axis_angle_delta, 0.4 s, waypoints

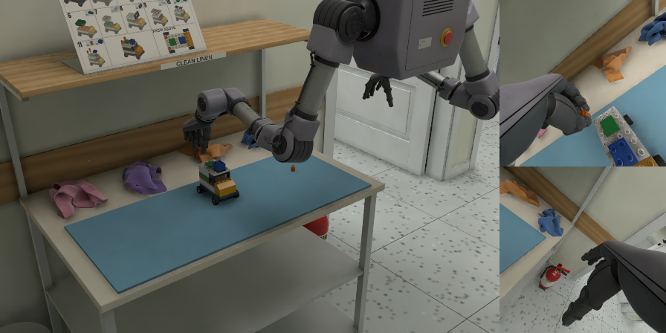R 330 -310 238, 0 0 -100, 100 0 0, 96, tips 15 -12 123, 26 105 124, 5 106 125, -16 106 122, -40 102 103. L 500 361 173, 0 0 -100, -100 4 0, 8, tips 15 -36 124, 21 -58 125, 5 -59 125, -12 -43 56, -28 -40 51. Base. Camera -940 1237 935, 72 -54 -44, -60 -80 -1

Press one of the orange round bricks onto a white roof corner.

right position: 0.0 0.0 0.0; rotation: 0.50 0.84 0.20 0.1
left position: 0.2 0.2 -0.5; rotation: 0.39 -0.16 0.91 0.8; gripper: 0.0; thumb: 0.1 -0.7 -0.2; index: 0.0 0.6 -0.2; middle: 0.0 0.3 -0.2; ring: 0.0 0.0 0.0; little: 0.0 0.1 0.0
base: 0.0 0.0 0.0
